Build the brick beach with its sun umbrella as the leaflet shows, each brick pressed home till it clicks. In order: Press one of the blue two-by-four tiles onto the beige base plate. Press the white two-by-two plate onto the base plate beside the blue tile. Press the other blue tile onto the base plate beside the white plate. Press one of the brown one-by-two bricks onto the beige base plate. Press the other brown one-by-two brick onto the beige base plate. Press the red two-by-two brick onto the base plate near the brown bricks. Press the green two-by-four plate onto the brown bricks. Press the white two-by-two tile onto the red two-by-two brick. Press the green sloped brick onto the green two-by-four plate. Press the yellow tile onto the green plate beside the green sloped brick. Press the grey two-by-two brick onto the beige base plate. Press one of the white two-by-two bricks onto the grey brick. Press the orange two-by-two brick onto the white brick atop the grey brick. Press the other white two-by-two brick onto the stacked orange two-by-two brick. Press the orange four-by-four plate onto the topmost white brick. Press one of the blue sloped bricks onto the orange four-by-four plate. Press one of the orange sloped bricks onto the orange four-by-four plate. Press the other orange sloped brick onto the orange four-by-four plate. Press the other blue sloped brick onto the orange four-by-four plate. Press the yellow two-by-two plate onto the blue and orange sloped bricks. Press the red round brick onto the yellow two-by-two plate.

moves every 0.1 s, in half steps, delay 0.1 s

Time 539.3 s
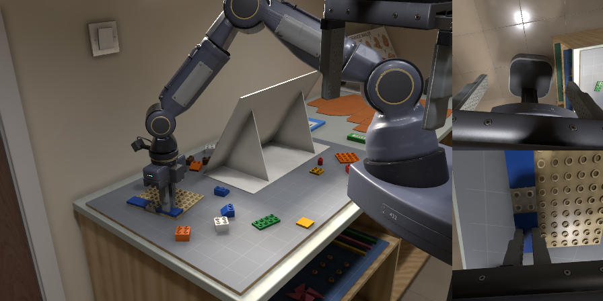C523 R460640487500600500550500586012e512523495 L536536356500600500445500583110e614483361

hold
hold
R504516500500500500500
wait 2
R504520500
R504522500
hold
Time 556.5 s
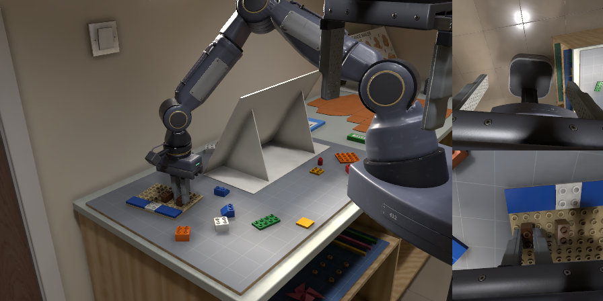C523 R468640495500600500414500550014e519524511 L536536356500600500445500583110e614483361

R504506500
R504510500
R504512500
hold
hold
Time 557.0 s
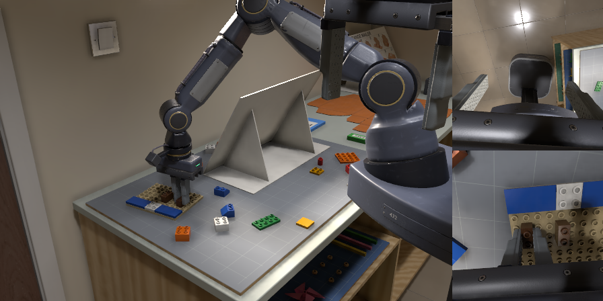C523 R468641495500600500414500550014e519525511 L536536356500600500445500583110e614483361

R504514500
R504516500
R504518500
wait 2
R504508500500500500510
R504500500500500500507
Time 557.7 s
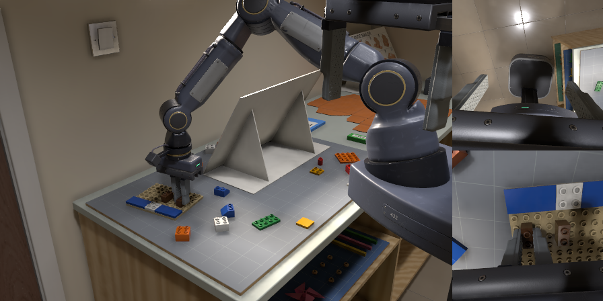C523 R468641496500600500414500550014e519525511 L536536356500600500445500583110e614483361

R504498500
R504494500
R504482500
R502468500
R502446500
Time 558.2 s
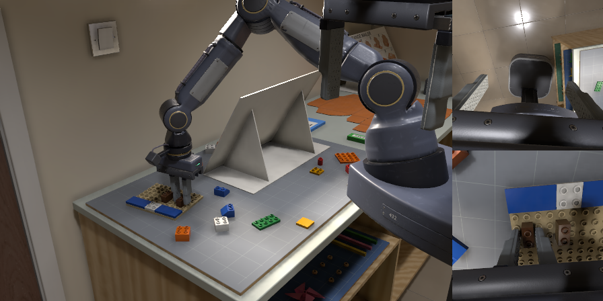C523 R468640495500600500414500550021e520524511 L536536356500600500445500583110e614483361

R504424498500502500524
R516406497500506500500
R532400496500514500500
R561406492500528500500
R587416489500542500500
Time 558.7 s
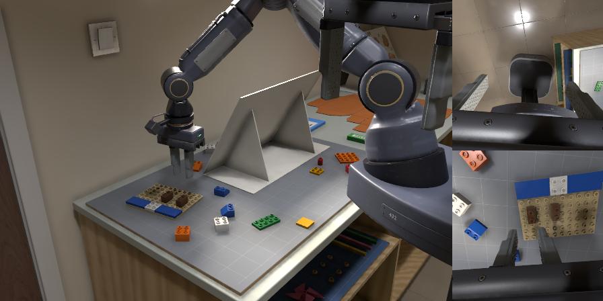C523 R471619495500600500417500555035e529509509 L536536356500600500445500583110e614483361

R609436492500554500500
R620460497498560500500
R622482503498562498500
R620494507500562498500
R619500513500564498500
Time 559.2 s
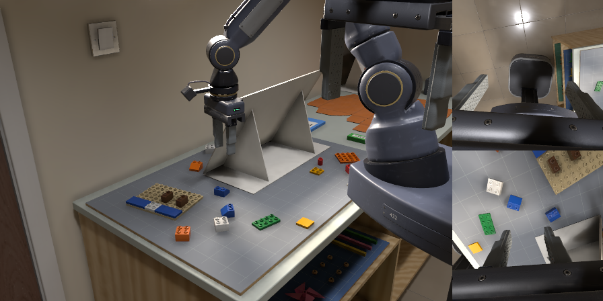C523 R496604494499600500448500585045e553488501 L536536356500600500445500583110e614483361

R617500519500564500500
R615500525500564500500
R612498531500562498500
R610498536498562498500
R606500540500560500500e535484452
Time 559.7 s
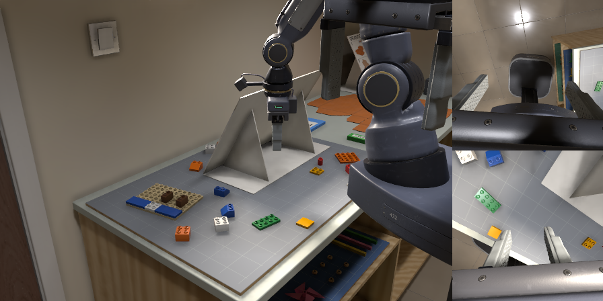C523 R531604500500600500513500599045e572479490 L536536356500600500445500583110e614483361

R605504548500562500500
R603508554500562498500
R601522558500560498500
R595538562500560500500
R588550565500556500500
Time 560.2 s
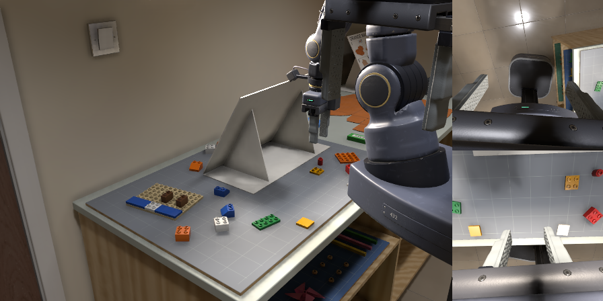C523 R559607513499600500566501575045e575477483 L536536355500600500445500583110e614483361

R582554567500550498500
R582560569502550496500e447560619
R584568575502554498500e476572631
R572568568500548500500e501574620
R553562553500534500500e511566593
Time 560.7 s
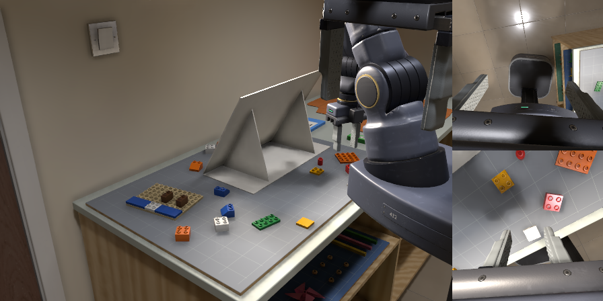C523 R582622531500600500595500532045e561491512 L536536356500600500445500583110e614483361

R530548532502520500500e510550563
R511532513502510500500e504532536
R502516502e499514516
hold
hold
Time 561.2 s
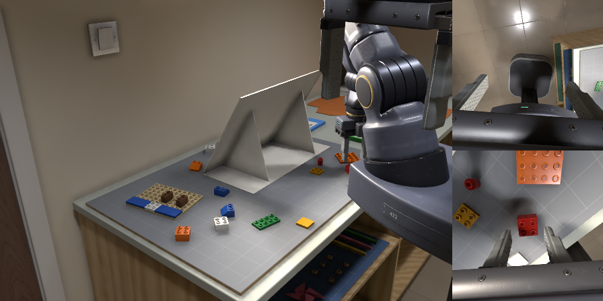C523 R589634538500600500599500514045e563503528 L536536356500600500445500583110e614483361

hold
R502510498500498500500
R502522498e499522520
R502532500500498500500e494532526
R502536500e498534528
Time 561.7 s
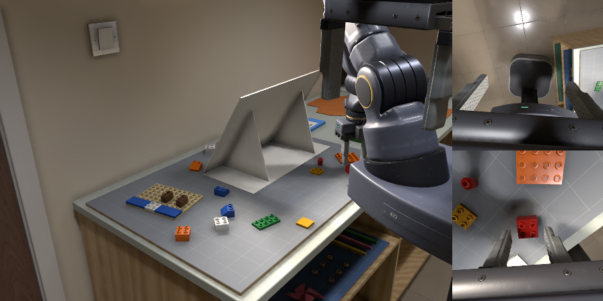C523 R590637538500600500599500515045e563505530 L536536356500600500445500583110e614483361

R502524500e499524518
R502510500e496514508
Re496506504
hold
hold
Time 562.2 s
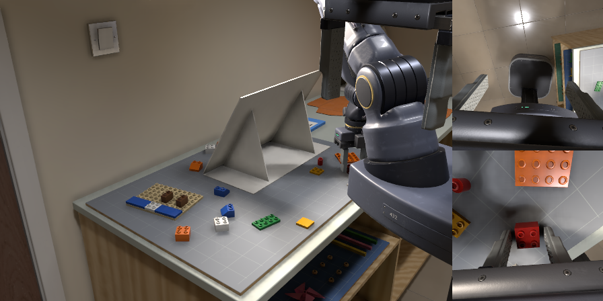C523 R590642539500600500599500516045e562511534 L536536356500600500445500583110e614483361

R502500498500500500460
R502500498500500500460
R502500500500500500460
R502498500
hold
R502498498500500502466
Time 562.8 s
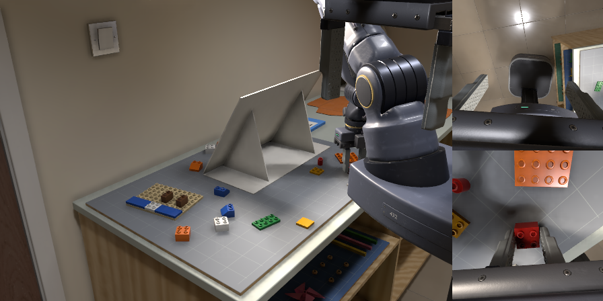C523 R590642539500600500599500516031e562511535 L536536356500600500445500583110e614483361

hold
R502500500500500500500
R500500500
hold
hold
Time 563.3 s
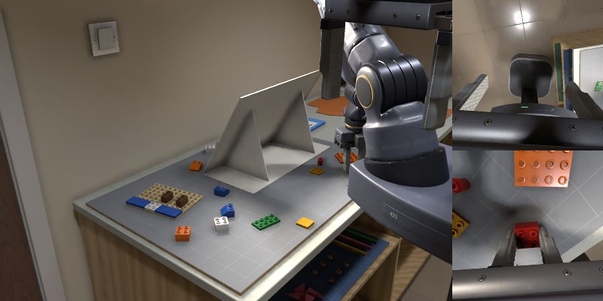C523 R590642539500600500599500516030e562511535 L536536356500600500445500583110e614483361

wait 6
R502488500
R498472498
R489446485500496500500
R476422473500492500500
R458410458500490500500
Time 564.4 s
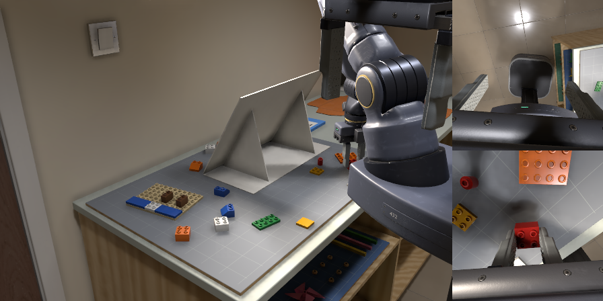C523 R588636538500600500599500517030e560505529 L536536356500600500445500583110e614483361

R445406449500486500500
R445416451500486500500
R450430457498488500500
R452436459498488502500
R446434459498488502500
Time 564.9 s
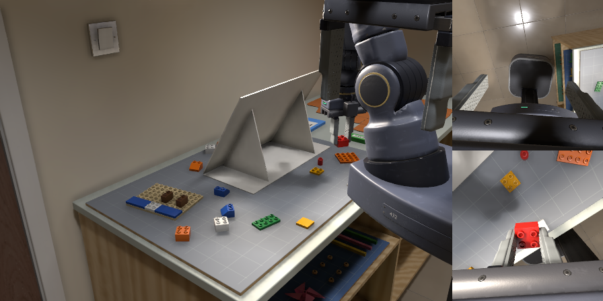C523 R574613525500600500596500529030e564482496 L536536356500600500445500583110e614483361

R438422458500486500500e596472397
R428418456500482498500e580486406
R417424453500480498500
R403440452498478500500
R398464456498478502500
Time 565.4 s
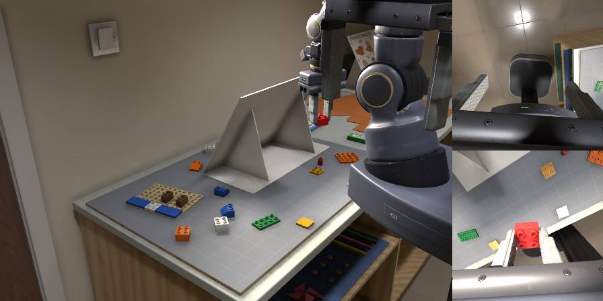C523 R555593514501600501590499543030e587476472 L536536355500600500445500583110e614483361

R394484462498476502500
R392496468498476502500
R389502474498476502500
R389502480498478502500
R389500488498478500500
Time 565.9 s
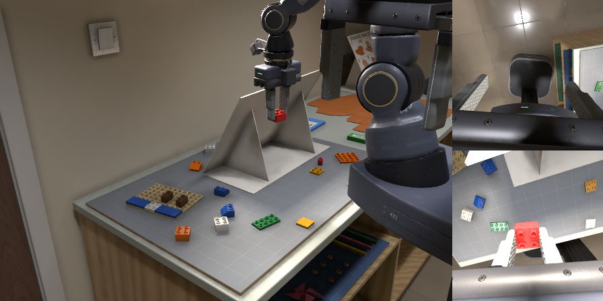C523 R526588504500600501578499562030e580477483 L536536356500600500445500583110e614483361

R386502493498476500500
R388510499498476502500
R387520505500478502500
R385536511500478502500
R391554516500478502500
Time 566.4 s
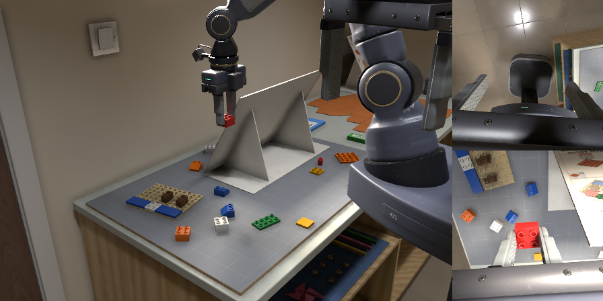C523 R497589503501600500564500577030e557485499 L536536356500600500445500583110e614483361

R407572519500482502500e407574545
R437584516500488502500
R465588510500492502500
R488592503
R500592502
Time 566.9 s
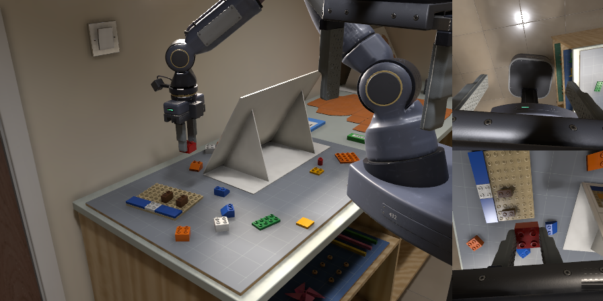C523 R473608507501600499551500586030e534504509 L535536356500600500445500583110e614483361

R504588500
R504580500
R504568500e473544510
R504550500e481534509
R504530500e488522503
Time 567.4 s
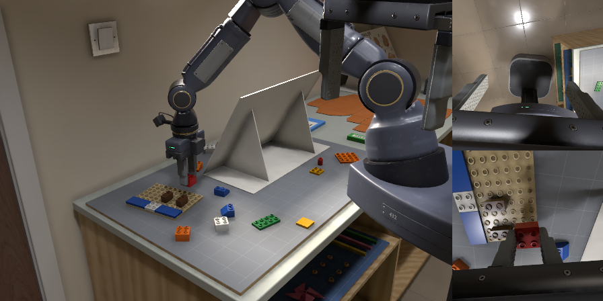C523 R472632507500600500550500586030e524517512 L536536356500600500445500583110e614483361

R502512500e492510500
Re496506500
hold
hold
hold
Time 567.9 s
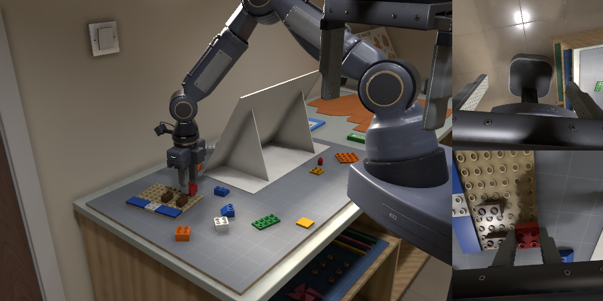C523 R472638507500600500551500586030e523520512 L536536356500600500445500583110e614483361

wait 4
R506504498
R506512498
R504510500
R500504504
R500502502
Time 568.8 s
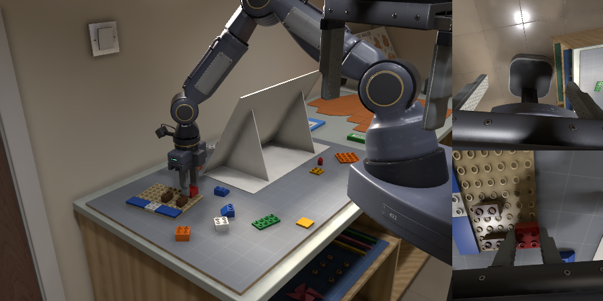C523 R472640507500600500551500586030e522520512 L536536356500600500445500583110e614483361

hold
R502500498
R504500498
R504504498
R504506500
R502512500
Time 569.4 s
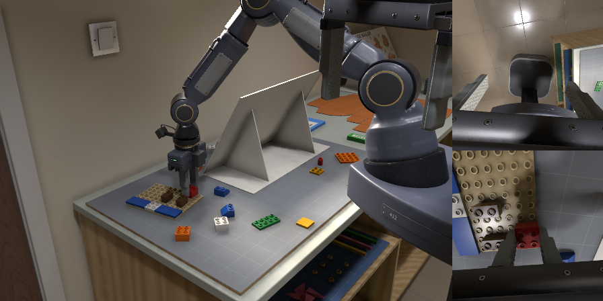C523 R472640507500600500550500586030e522521512 L536536356500600500445500583110e614483361

R502518500
R502516500
R502514500500500500500
hold
hold
R504506500500500500510
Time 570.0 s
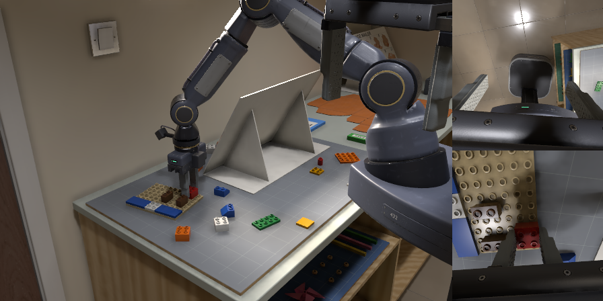C523 R472641507500600500550500586030e521522512 L536536356500600500445500583110e614483361

R504500500500500500508
R504498500
hold
hold
R502494498
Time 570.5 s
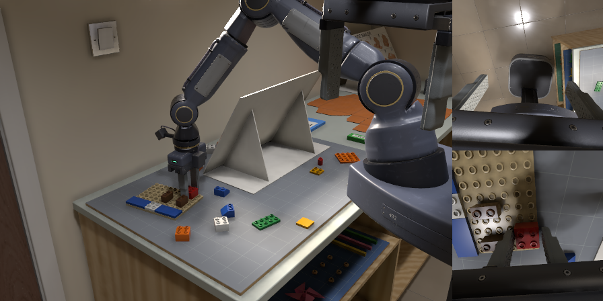C523 R472641507500600500550500586038e522521512 L535536356500600500445500583110e614483361

R502484498
R502472498
R504454498500498500500
R510442495500494500507
R529452482500482500500
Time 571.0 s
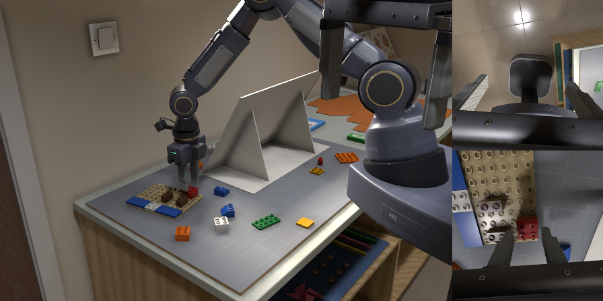C523 R472635507500600500550500587038e524517511 L536536356500600500445500583110e614483361

R552472465500466502500e530462500
R575486448500450500500e532464498
R594494437500438500500
R602498430500432500500
R600500430500432500500
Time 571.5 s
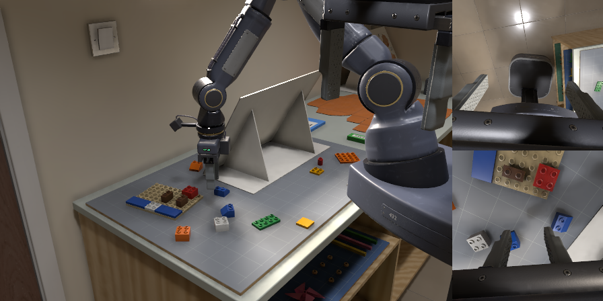C523 R491628494500600500508500600045e533506509 L536536356500600500445500583110e614483361

R600506432500432498500
R600512432498434498500
R588526439498442500500e477502475
R567536456500456500500e459518474
R542532474500474500500
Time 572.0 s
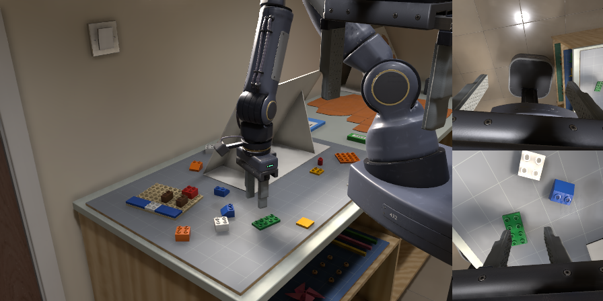C523 R516633476500600500450500587045e533501502 L536536356500600500445500583110e614483361

R521522487500486500500
R508510494
R504504498
hold
hold
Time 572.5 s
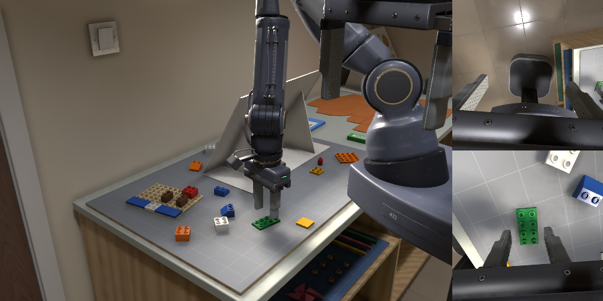C523 R520637473500600500442500582045e527504498 L536536356500600500445500583110e614483361

hold
hold
R502508500
R502518502
R502526502
R502528500
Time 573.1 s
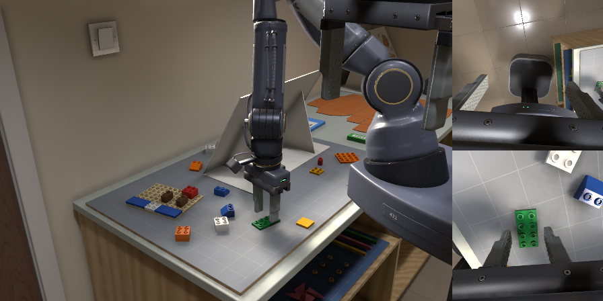C523 R520640474500600500442500582045e525506498 L536536356500600500445500583110e614483361

R502520498
R502508500
R502502500
hold
hold
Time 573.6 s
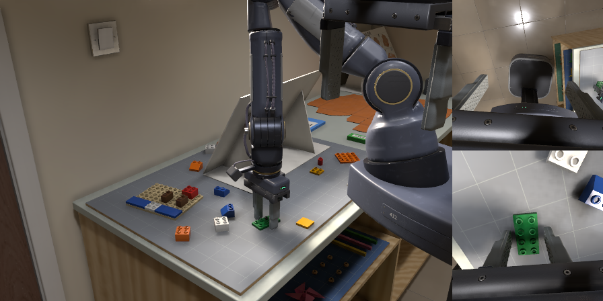C523 R520644474500600500442500582045e521511499 L536536356500600500445500583110e614483361

R502498500500500500460
R502498500500500500460
R502498500500500500460
hold
R502498500500500500462
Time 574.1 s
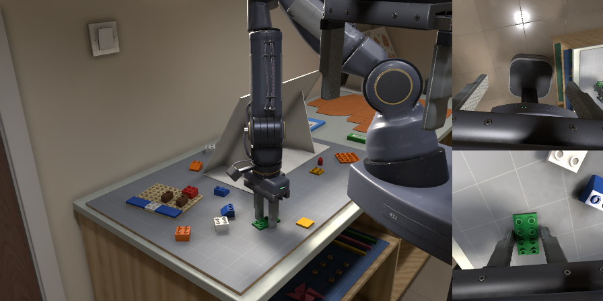C523 R520644474500600500442500582032e521511499 L536536356500600500445500583110e614483361

hold
hold
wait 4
R500490500500502500500
R494476504500506500500
R477458511500514500500e535466510
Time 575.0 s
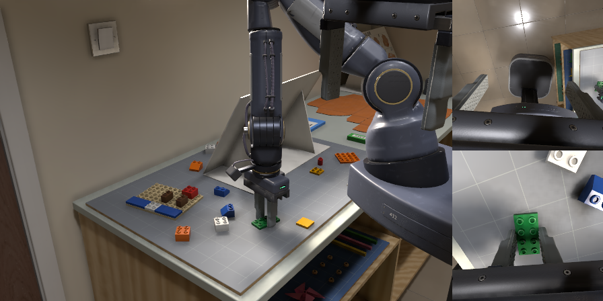C523 R520643474500600500443500582031e522510498 L536536356500600500445500583110e614483361

R457448520500526502500e549464525
R434448528500540500500e546474533
R416454537500550500500e530490532
R410472539500554500500
R403486542500556500500
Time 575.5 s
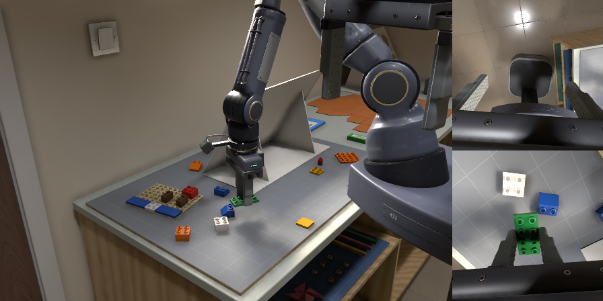C523 R505631480500600500469500595031e532502504 L536536356500600500445500583110e614483361

R401496542500558500500
R403498542500556502500
R405500543500556502500
R405502543500556500500
R422512534502544500500
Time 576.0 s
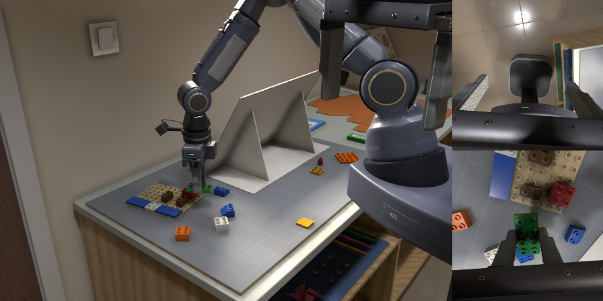C523 R480629491500600500518500598031e526511507 L536536356500600500445500583110e614483361

R440520525502534502500e470546502
R465518516502522502500
R483514509500512502500
R496506504
hold
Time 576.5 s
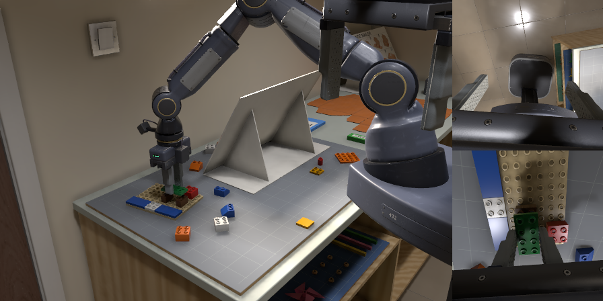C523 R463634498500600500550500586031e519521507 L536536356500600500445500583110e614483361

hold
R502506500
R502514500
R502512500
R500504502
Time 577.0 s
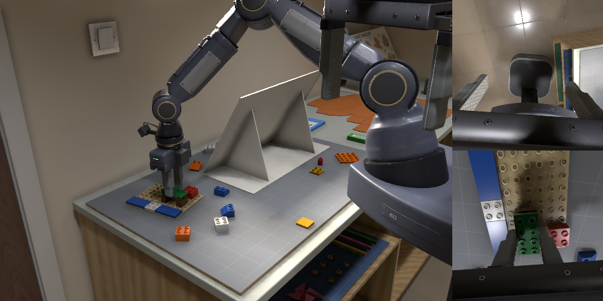C523 R463635499500600500551500586031e518522508 L536536356500600500445500583110e614483361

hold
R500502500
R502502498
R504502498
R504502498
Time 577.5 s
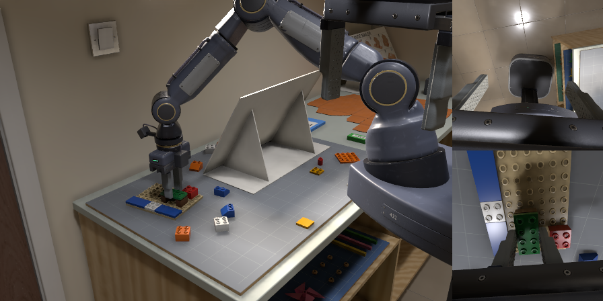C523 R462637499500600500550500586031e518523508 L536536356500600500445500583110e614483361

R504506500
R504512500
R504518500
R504516500
hold
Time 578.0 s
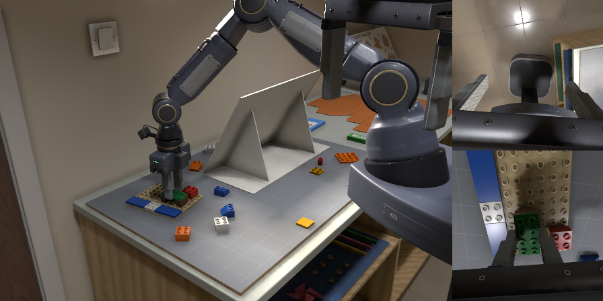C523 R462637499500600500550500586031e517523508 L536536356500600500445500583110e614483361

hold
R504506500500500500510
R504500500500500500507
R504498500
hold
R504496498
